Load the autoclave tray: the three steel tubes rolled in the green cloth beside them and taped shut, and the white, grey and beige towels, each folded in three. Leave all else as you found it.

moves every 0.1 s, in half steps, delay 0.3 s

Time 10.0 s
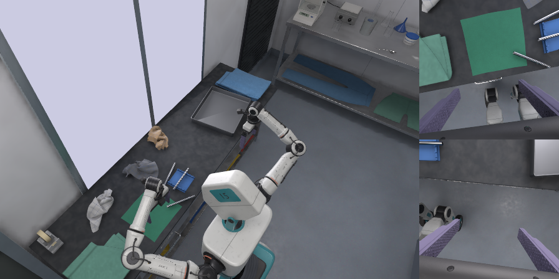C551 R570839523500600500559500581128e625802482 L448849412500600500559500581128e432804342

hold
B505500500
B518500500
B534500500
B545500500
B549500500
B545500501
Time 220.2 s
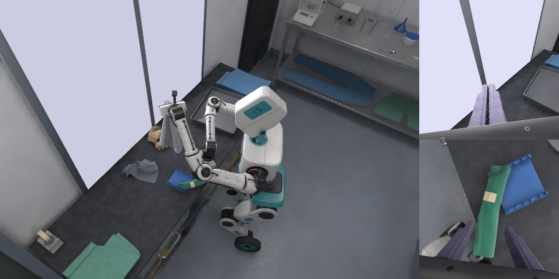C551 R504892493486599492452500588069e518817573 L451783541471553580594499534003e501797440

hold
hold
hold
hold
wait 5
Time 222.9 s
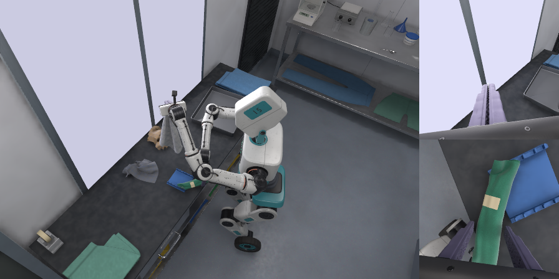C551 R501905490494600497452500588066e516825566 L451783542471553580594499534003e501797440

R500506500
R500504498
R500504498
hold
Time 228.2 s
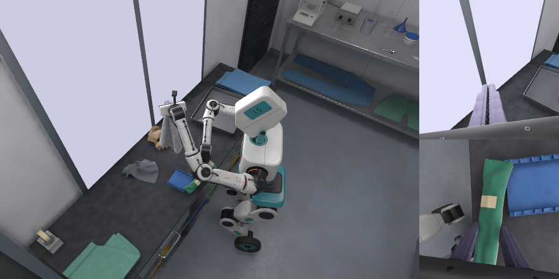C551 R505902497497600496426500568044e517824574 L451783541471553580594499534003e501797440

R533502544502498498500
R534504548502498498500
R536502551502498498500
R536502551
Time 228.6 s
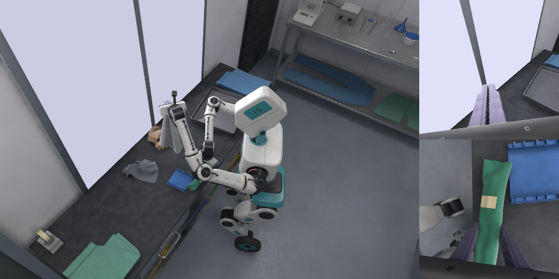C551 R510903505497600497424500565044e519822581 L451784541471553580594499534003e501797440

R536502549
R533502546502498498500
R529502542
R526502537503500496500
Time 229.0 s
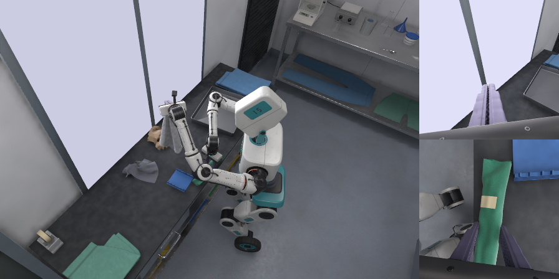C551 R518903516498600498423500564044e523822591 L451783541472553580594499534003e501797440

R520502536501504496500
R514502535500508498500
R508502538502514498500e521494530
R501502539502520498500e523494530
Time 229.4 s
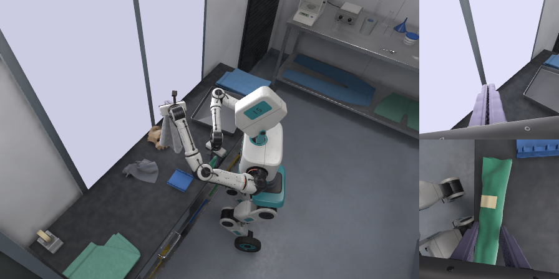C551 R524904525499600499423500564044e527822600 L451783541472553580594499534003e501797440

R497502540502524498500e526498535
R495502540502524500500e527500533
R494500537502524500500e526498529
R494502534502522500500e522502524
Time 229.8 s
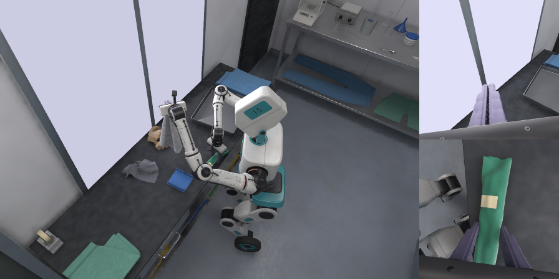C551 R526905533500600499430500571044e532822607 L451783541471553580594499534003e501797440

R495502528502520498500e519502521
R496502524500516498500e517500517
R497504520500512500500
R497506516500510502500
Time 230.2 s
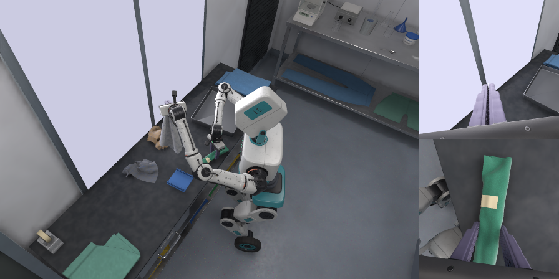C551 R524905541500600500443500582044e538822614 L451783542471553580594499534003e501797440

R498506512500508500500
R498504510500506500500
R499504508502504500500
R499504506502504500500
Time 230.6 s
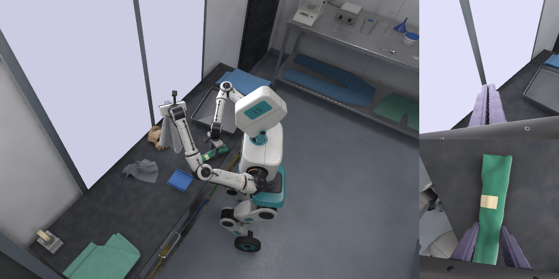C551 R524906546500600500452500588044e541823617 L451783542471553580594499534003e501797440

R499502504
hold
hold
R500502502500500500518
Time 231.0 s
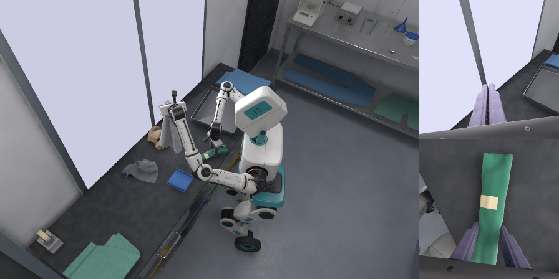C551 R523907548500600500455500589044e542824618 L451784541471553580594499534003e501797440

hold
hold
hold
hold
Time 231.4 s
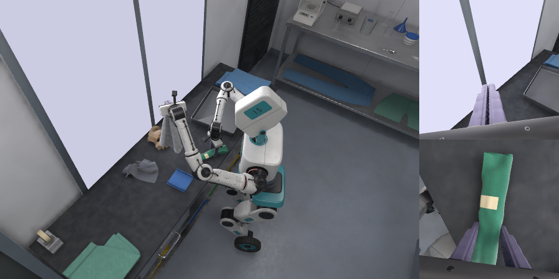C551 R523907548500600500455500589044e542824619 L451783541471553580594499534003e501797440

hold
hold
hold
hold
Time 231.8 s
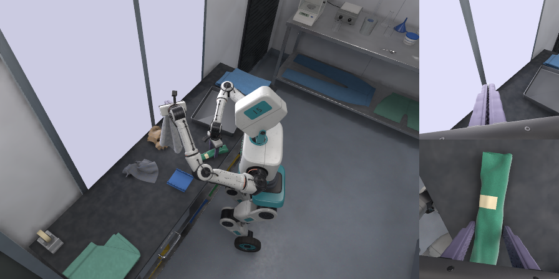C551 R523908548500600500455500589062e542824619 L451784542471553580594499534003e501797440

R493500495
R483500491
R478500488
R476502488
R478502488
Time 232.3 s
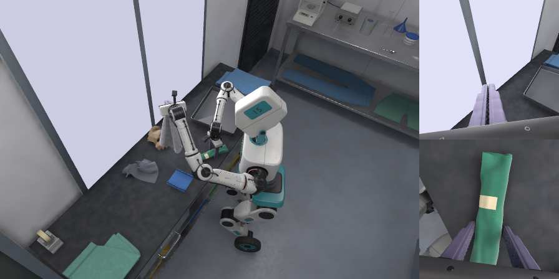C551 R523908548500600500455500590062e542824618 L451783542471553580594499534003e501797440

R483500491
R491500494
hold
hold
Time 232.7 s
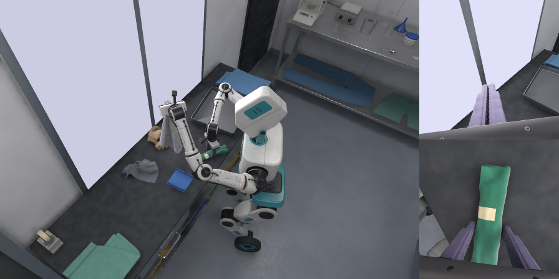C551 R518908545500600500455500590062e539824615 L451784541471553580594499534003e501797440

hold
R500498500500500500496
hold
R500500500
hold
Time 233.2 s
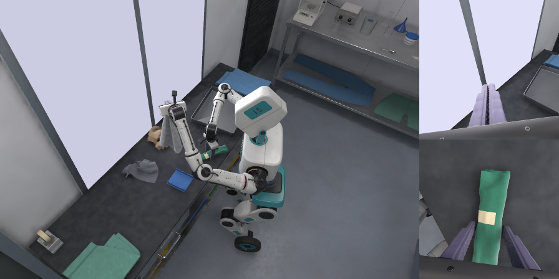C551 R517908544500600500455500590062e538824614 L451783542471553580594499534003e501797440

R500500500500500500496
R500500500
R500500500500500500496
hold
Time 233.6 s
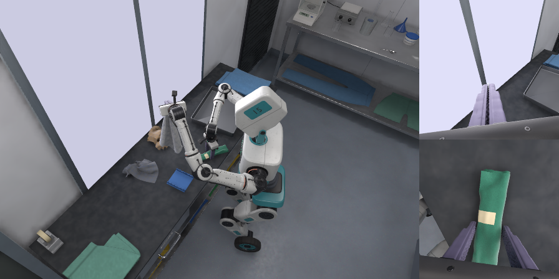C551 R517908544500600500455500590054e538824614 L451784542471553580594499534003e501797440

R500500500500500500496
hold
R500500500500500500496
hold
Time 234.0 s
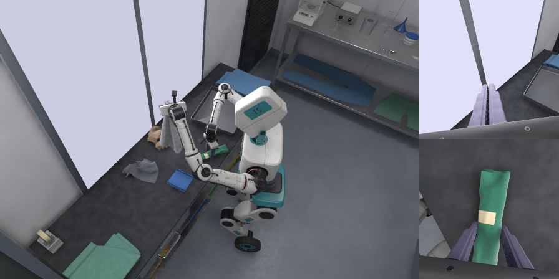C551 R517908544500600500455500589046e538824614 L451783541471553580594499534003e501797440

R500500500500500500496
hold
R502502500498500500496
hold
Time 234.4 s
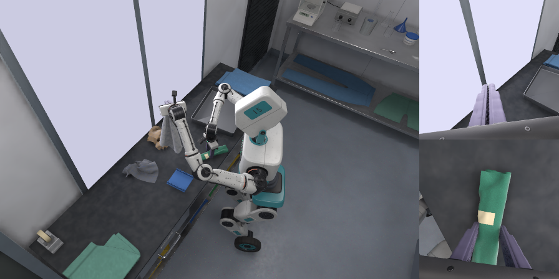C551 R517908544500600500455500590044e538824614 L451783541471553580594499534003e501797440

R500500500500500500500
hold
hold
hold
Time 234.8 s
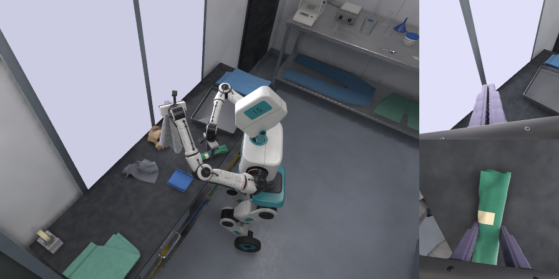C551 R517908544500600500455500590044e538824615 L451783542471553580594499534003e501797440

R500498500
R500496500
R500494502
R500492502
R499488506
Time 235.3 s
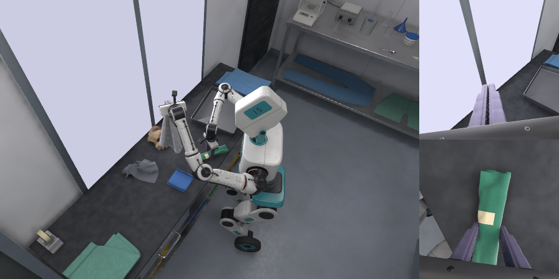C551 R517908544500600500455500590044e538824615 L451784541471553580594499534003e501797440

R501486508500502500500
R500486512500504500500
R499482516500506500500
R501482518500506498500
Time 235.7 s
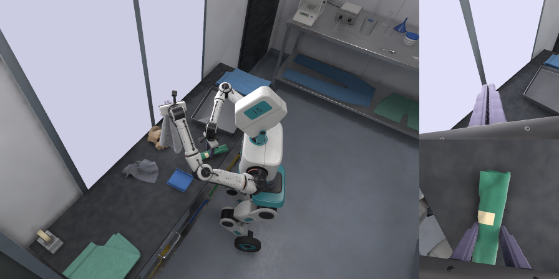C551 R517906545500600500455500590044e539823615 L451783541471553580594499534003e501797440

R501484516500506498500
R500488514500506500500
R500490510502504500500
R501494506
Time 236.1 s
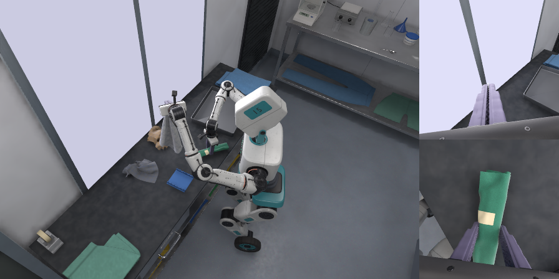C551 R517902549500600500459500591044e542822618 L451783542471553580594499534003e501797440

hold
hold
hold
hold
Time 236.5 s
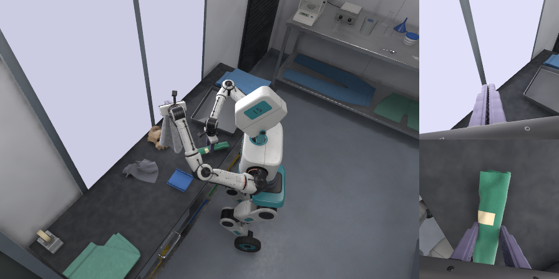C551 R517901551500600500462500592044e544821619 L451784541471553580594499534003e501797440

hold
hold
hold
hold
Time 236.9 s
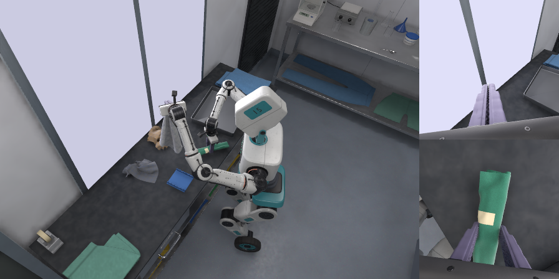C551 R517901551500600501461500592044e544821619 L451784542471553580594499534003e501797440

hold
hold
hold
hold
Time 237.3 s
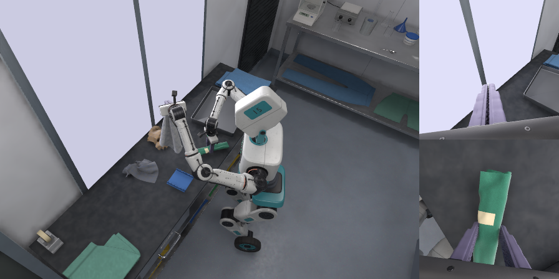C551 R517901551500600501461500592044e544821619 L451784542471553580594499534003e501797440

hold
R500498500500500500496
R500502500
R500502500
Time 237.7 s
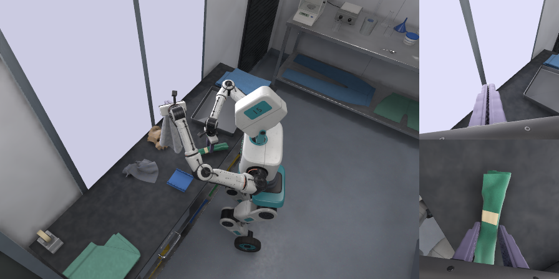C551 R517901551500600501461500592040e544821619 L451783541471553580594499534003e501797440

R500502500500500500496
R500500500
R500500500500500500496
hold
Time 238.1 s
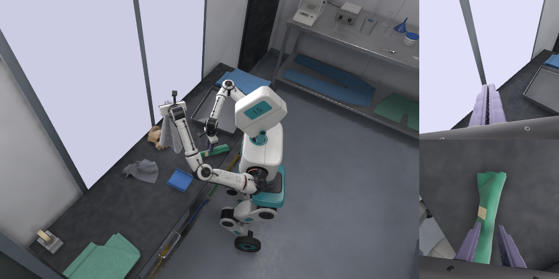C551 R517901551500600500461500592031e544821619 L451784542471553580594499534003e501797440

R500500500500500500496
hold
R500500500500500500496
hold
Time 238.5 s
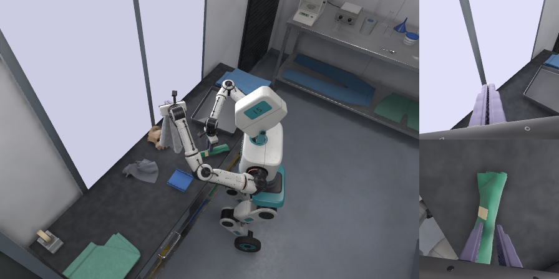C551 R517901551500600500461500592023e543821619 L451784541471553580594499534003e501797440

R500500500500500500496
hold
R500500502500502500496
R498498510500506500500e509494508
